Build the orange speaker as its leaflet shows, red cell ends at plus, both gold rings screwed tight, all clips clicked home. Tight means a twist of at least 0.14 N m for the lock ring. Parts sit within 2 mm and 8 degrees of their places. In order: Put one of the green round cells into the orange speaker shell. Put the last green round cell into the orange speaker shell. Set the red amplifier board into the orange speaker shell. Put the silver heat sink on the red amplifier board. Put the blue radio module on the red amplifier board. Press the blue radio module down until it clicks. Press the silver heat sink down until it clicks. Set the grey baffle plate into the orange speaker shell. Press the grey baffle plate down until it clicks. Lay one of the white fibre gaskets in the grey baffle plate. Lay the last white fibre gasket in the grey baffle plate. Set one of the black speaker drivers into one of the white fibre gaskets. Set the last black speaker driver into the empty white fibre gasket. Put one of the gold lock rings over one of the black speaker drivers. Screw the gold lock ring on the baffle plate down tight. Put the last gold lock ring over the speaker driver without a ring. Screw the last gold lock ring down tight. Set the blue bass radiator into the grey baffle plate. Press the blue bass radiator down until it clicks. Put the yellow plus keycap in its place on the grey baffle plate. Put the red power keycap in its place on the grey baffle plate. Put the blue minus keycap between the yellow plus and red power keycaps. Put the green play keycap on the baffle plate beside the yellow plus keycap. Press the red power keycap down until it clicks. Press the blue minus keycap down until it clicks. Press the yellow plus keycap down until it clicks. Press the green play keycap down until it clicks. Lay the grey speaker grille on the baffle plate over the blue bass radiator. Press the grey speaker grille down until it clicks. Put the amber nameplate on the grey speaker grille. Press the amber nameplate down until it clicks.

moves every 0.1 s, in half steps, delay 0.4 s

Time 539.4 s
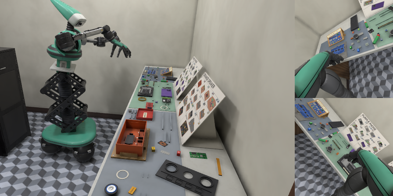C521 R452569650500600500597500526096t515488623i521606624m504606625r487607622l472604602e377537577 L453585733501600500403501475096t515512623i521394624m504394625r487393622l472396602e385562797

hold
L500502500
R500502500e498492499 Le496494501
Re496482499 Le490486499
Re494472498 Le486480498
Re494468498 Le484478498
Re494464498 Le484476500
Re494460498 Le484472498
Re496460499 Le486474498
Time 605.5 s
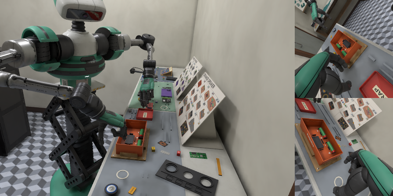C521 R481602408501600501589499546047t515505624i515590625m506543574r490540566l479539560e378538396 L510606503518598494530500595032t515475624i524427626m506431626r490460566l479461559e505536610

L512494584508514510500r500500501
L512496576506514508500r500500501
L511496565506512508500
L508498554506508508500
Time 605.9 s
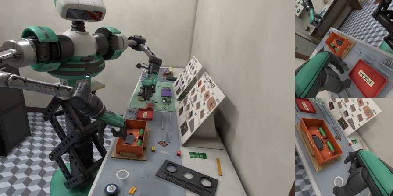C521 R481602408501600501589499546047t515505624i515590625m506543574r490540566l479539560e378538396 L513605522510599495539500592018t515469624i524436626m506437625r490460566l479461559e490541622

L507498543505506505500
L504498524503504503500
L502498509
hold
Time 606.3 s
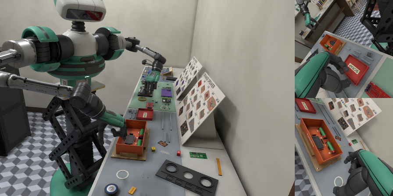C521 R481602408501600501589499546047t515505624i515590625m506543574r490540566l479539560e378538396 L515604538504600498547500588018t515470624i524437626m506437625r490460566l479461559e480543626

hold
L502536501511496499500
L502570499519494499500e530494489
L502576499519494497500
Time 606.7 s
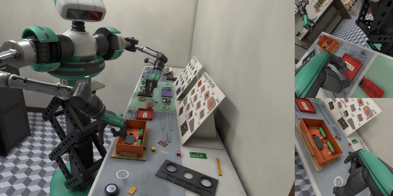C521 R481602408501600501589499546047t515505624i515590625m506543574r490540566l479539560e378538396 L516603544501600500550499587019t515470624i524437626m506436625r490460566l479461559e478544627

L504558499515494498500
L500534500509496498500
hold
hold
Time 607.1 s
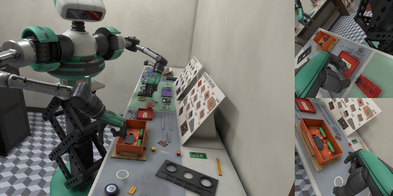C521 R481602408501600501589499546047t515505624i515590625m506543574r490540566l479539560e378538396 L516611544501600507548493588019t515470624i524437626m506436626r490460566l479461559e482543625

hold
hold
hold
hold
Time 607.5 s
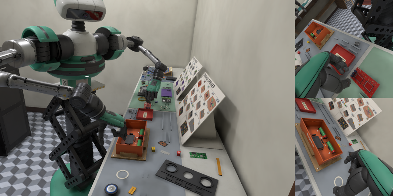C521 R481602408501600501589499546047t515505624i515590625m506543574r490540566l479539560e378538396 L517619544502599515545486588019t515470624i524437626m506436626r490460566l479461559e486542623

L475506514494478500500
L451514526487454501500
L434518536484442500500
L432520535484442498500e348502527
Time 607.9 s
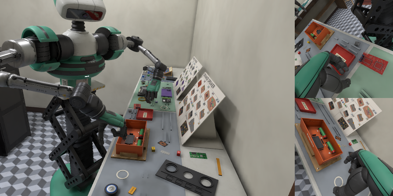C521 R481602408501600501589499546047t515505624i515590625m506543574r490540566l479539560e378538396 L517619544502599514545486588019t515470624i524437626m506436626r490460566l479461559e486542624

L447528527488454497500e387490513
L465538515493468496500e445476504
L485540508497484497500e499472502
L496534505e527478501
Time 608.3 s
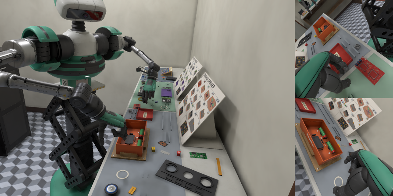C521 R481602408501600501589499546047t515505624i515590625m506543574r490540566l479539560e378538396 L508621548499600507520494598019t515470624i524437626m506436626r490460566l479461559e468543630

L501518504e521490499
L502506509e502496501
L503502513500500500500e494498500
L504502518
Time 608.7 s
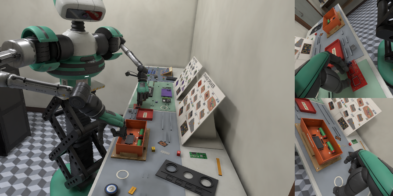C521 R481602408501600501589499546047t515505624i515590625m506543574r490540566l479539560e378538396 L500627552501600500496500600019t515470624i524437626m506436626r490460566l479461559e453539632

L504502518i500501499
L504502518
L505502514
L503498511
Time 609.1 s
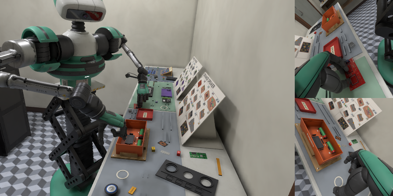C521 R481602408501600501589499546047t515505624i515590625m506543574r490540566l479539560e378539396 L500630554501600500495500600019t515470624i524436626m506436626r490460566l479461559e455538632

L503482505
L501466496
L501456480
L502454463e508496500
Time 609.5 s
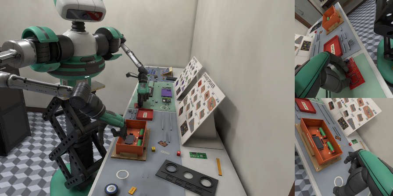C521 R481602408501600501589499546047t515505624i515590625m506543574r490540566l479539560e378539396 L501631557501600500495500600016t516468624i524437625m506436626r490460566l479461559e453537632

L503462457501498502500e518504501
L502472463e520502501
L501486480
hold
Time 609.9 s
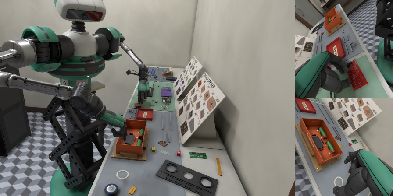C521 R481602408501600501589499546047t515505624i515590625m506543574r490540566l479539560e378539396 L501625556501600500495500600018t515470624i524437625m506436626r490460566l479461559e451536632

L500500500
hold
L499502498
L488518492
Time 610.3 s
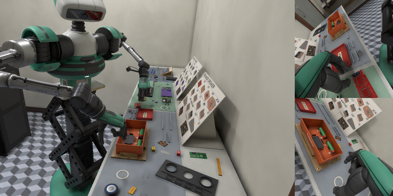C521 R481602408501600501589499546047t515505624i515590625m506543574r490540566l479539560e378538396 L502619549500600501494499600018t515470624i524437625m506436626r490460566l479461559e455536632

L476532487501502498500
L480524490
L493508496
hold
hold
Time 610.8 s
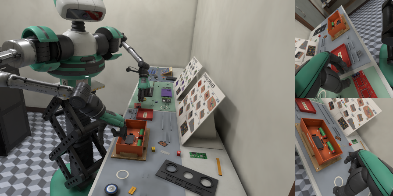C521 R481602408501600501589499546047t515505624i515590625m506543574r490540566l479539560e378538396 L501620548500600500494500600018t515470624i524437625m506436626r490460566l479461559e456536632

L500516500
L499532502498500501500
L499534502e532496496
L500526500e532492496
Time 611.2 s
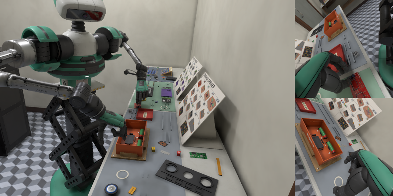C521 R481602408501600501589499546047t515505624i515590625m506543574r490540566l479539560e378538396 L498623547501600501495499600018t515470624i524437625m506436626r490460566l479461559e458535632

L500514500
hold
hold
hold
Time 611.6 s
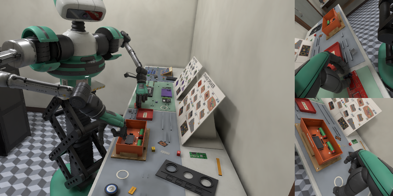C521 R481602408501600501589499546047t515505624i515590625m506543574r490540566l479539560e378538396 L498629547500600500495500600018t515470624i524437625m506436626r490460566l479461559e462535631

Lt500495500i500503501m500505500
hold
Lt500495500i500504500m500506500
Lt500495500i500506500m500506500
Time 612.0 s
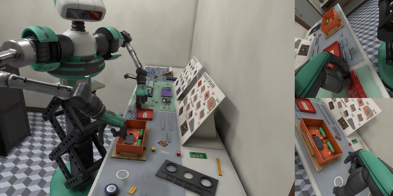C521 R481602408501600501589499546047t515505624i515590625m506543574r490540566l479539560e378538396 L498630547500600500495500600018t515470624i524437625m506436626r490460566l479461559e464535631

Lt500495500i500506500m500506500
Lt500495500i500506500m500506500
Lt500496499i499503499m500503499
Lt501488495i498505497m499505496r500500498l500500499
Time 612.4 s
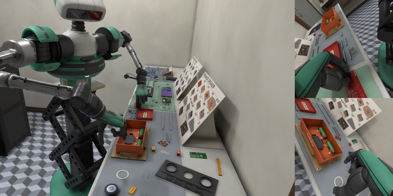C521 R481602408501600501589499546047t515505624i515590625m506543574r490540566l479539560e378538396 L498630547500600500495500600010t515465624i524440626m506441626r490460566l479461559e464535631

Lt502480492i498508496m499508495r500500497l501500497
Lt502478491i498509496m499509494
L500496500t502480492m499510495r500500497
L500488500i498510496r500500497l501500498
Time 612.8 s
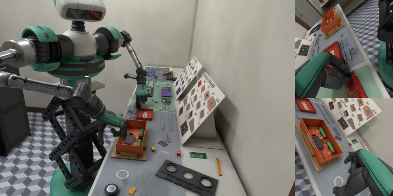C521 R481602408501600501589499546047t515505624i515590625m506543574r490540566l479539560e378538396 L498630547500600499495501600005t515464625i524444626m507445626r490460566l479461559e464535631

L507474498l500500498
L522458494r500500497l500500498
L551448489r500500497l500500498
L583444483e535518495
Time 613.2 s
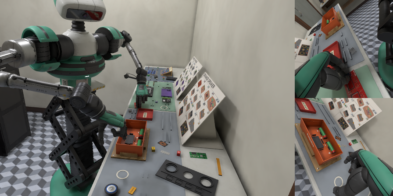C521 R481602408501600501589499546047t515505624i515590625m506543574r490540566l479539560e378538396 L498630547500600499495501600003t516462624i523444625m506445625r490460563l479461556e464535631

L595446464500502500500t501480492r500499497l500499498e568524485
L586452436500504500500e599520471
L563462407500508500500
L539470388501510498500
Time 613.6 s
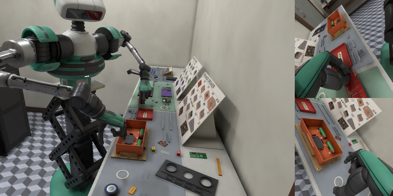C521 R481602408501600501589499546047t515505624i515590625m506543574r490540566l479539560e378538396 L505621545500600500495500600003t515462624i524444625m505445625r490460559l479460554e463534631

L522474380501510498500r500499499l500499499
L517476376501510498500
L513478375498510499500
L509482376498510499500r499499499
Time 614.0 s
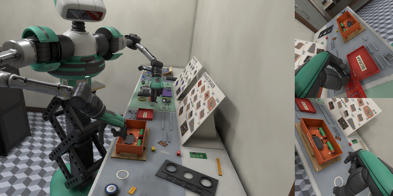C521 R481602408501600501589499546047t515505624i515590625m506543574r490540566l479539560e378538396 L522612530499600500499500600003t515462624i524445625m505445625r490459557l479459552e482538626

L501486376498508499500e580492395
L489492375498508499500e570492388
L478496376498508499500e558492387
L473500379499508498500e546496384
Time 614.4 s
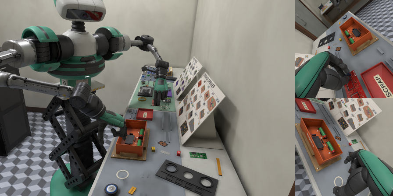C521 R481602408501600501589499546047t515505624i515590625m506543574r490540566l479539560e378538396 L525607504500600500507500600003t515462624i524445625m505445625r490458556l478458551e506537609

L473500379499508498500e535498379
L472500376498508499500e524502380
L472500381500508500500e513506383
L473502387500508500500e502508387
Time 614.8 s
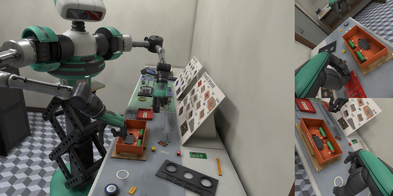C521 R481602408501600501589499546047t515505624i515590625m506543574r490540566l479539560e378538396 L522605478500600500513500599003t515462624i524445625m505445625r490458556l478458551e521536586

L478500399498506499500e494508401
L481500416498504499500e490508416
L488502445498504499500
L496502476
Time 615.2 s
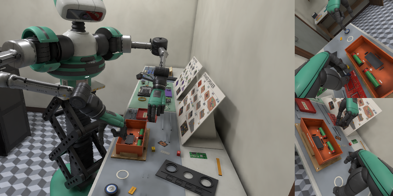C521 R481602408501600501589499546047t515505624i515590625m506543574r490540566l479539560e378539395 L516605452500600501519499598003t515462624i524445625m505445625r490458556l478458551e526536560

hold
hold
hold
hold
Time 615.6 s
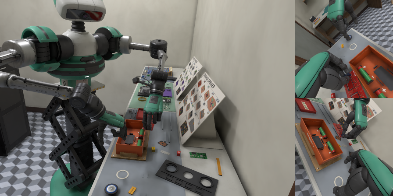C521 R481602408501600501589499546047t515505624i515590625m506543574r490540566l479539560e378538396 L512605436500600500523500597003t515462624i524445625m505445625r490458556l478458551e524538542

R500500500
hold
L501500502
hold
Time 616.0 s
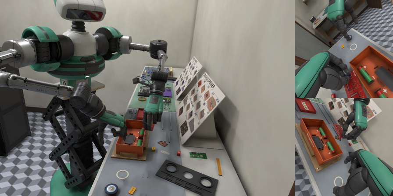C521 R481602408501600501589499546047t515505624i515590625m506543574r490540566l479539560e378538396 L512605437500600500522500597003t515462624i524445625m505445625r490458556l478458551e524538542

hold
hold
B499498503
L500500500 B497490510
B495478520
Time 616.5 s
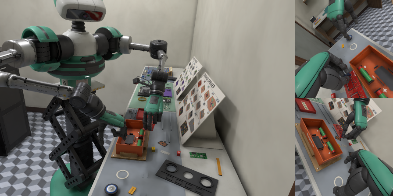C521 R481602408501600501589499546047t515505624i515590625m506543574r490540566l479539560e378538396 L512605437500600500522500597003t515462624i524445625m505445625r490458556l478458551e524538542

Lt500481492r500499500 B493467528
B491460534
B491458537
B491459536
B493465531
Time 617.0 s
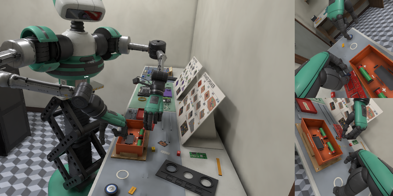C521 R482602408500600501587499549047t515505624i515590625m506543574r490540566l479539560e379538392 L512606438499600499520501598003t515462624i524445625m505445625r490458556l478458551e520538543

B494474523
B497486513
hold
hold
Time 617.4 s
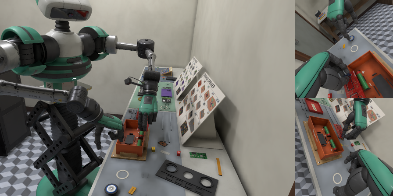C521 R479602402501600502582499557047t515505624i515590625m506543574r490540566l479539560e379538377 L506605435500600500510500600003t514462624i523445625m505445625r490457556l478458551e505538541

hold
hold
hold
hold
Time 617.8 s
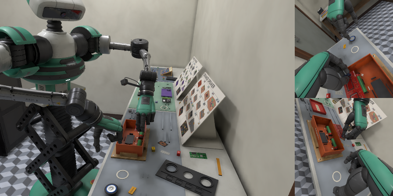C521 R479602400501600502579498561047t515505624i515590625m506543574r490540566l479539560e380538370 L504605434500600500505500600003t514462624i523445625m505445625r490457556l478458551e498538540

hold
hold
L462502519494504492500
L425512531490508485500
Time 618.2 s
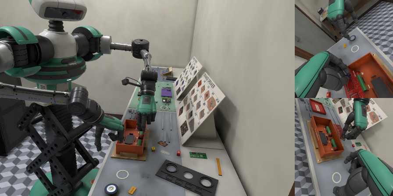C521 R479602401500600501579499561047t515505624i515590625m506543574r490540566l479539560e380538370 L505606434500600500505500600003t514462624i523445625m505445625r490457556l478458551e498538540

L427540532490510485500
L456568523491508489500
L482576512t502480492e498536501
L497562503e498526493
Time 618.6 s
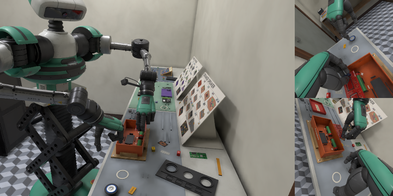C521 R479602400500600501579499561047t515505624i515590625m506543574r490540566l479539560e380538370 L502606435502600498506501600003t514462624i523445625m505445625r490457556l478458551e498538542

L500534500
hold
hold
hold
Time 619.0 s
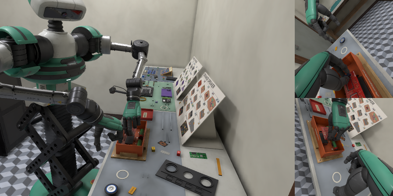C521 R479602401500600501579499561047t515505624i515590625m506543574r490540566l479539560e380538370 L492617440510599491512508599003t514462624i523445625m505445625r490457556l478458551e498542548

hold
hold
L501498498
hold
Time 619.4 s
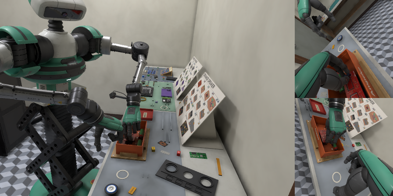C521 R479602400500600501579499561047t515505624i515590625m506543574r490540566l479539560e380538370 L492622440509599491512508599003t514462624i523445625m505445625r490457556l478458551e498543547

L501498498
hold
hold
hold
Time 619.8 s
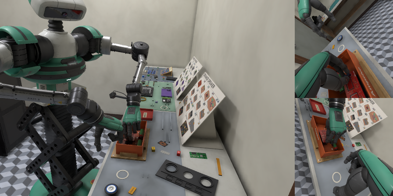C521 R479602400500600501579499561047t515505624i515590625m506543574r490540566l479539560e380538370 L492622440509599491512508599003t514462624i523445625m505445625r490457556l478458551e498543547

L498502501501496498500
L495504503501492498500
L498508501
L500510500
L500512500
L498510501
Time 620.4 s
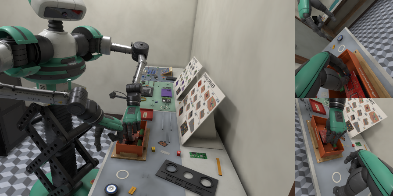C521 R479602400500600501579499561047t515505624i515590625m506543574r490540566l479539560e380538370 L492622440510599492511507599003t514462624i523445625m505445625r490457556l478458551e498544546

L497506503
L497502503499500502500
L499504502502500507500
L502506499507500512500
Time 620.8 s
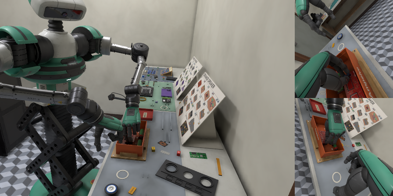C521 R479602400500600501579499561047t515505624i515590625m506543574r490540566l479539560e380538370 L492624440510599492508507599003t514462624i523445625m505445625r490457556l478458551e498546547

L503506497509500513500
L503504497507500512500e503488482
hold
hold
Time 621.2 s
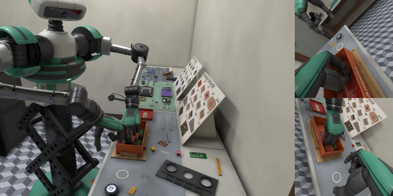C521 R479602400500600501579499561047t515505624i515590625m506543574r490540566l479539560e380538370 L491625441508599492508507599003t514462624i523445625m505445625r490457556l478458551e497546546

hold
hold
Lt503480493i498510496
hold
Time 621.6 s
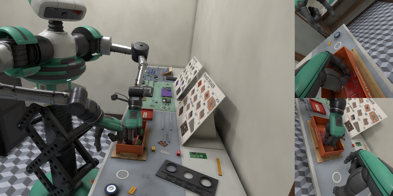C521 R479602400500600501579499561047t515505624i515590625m506543574r490540566l479539560e380539370 L492626440501600497508503600003t514462624i523445625m505445625r490457556l478458551e498544543

hold
L498500501
hold
hold
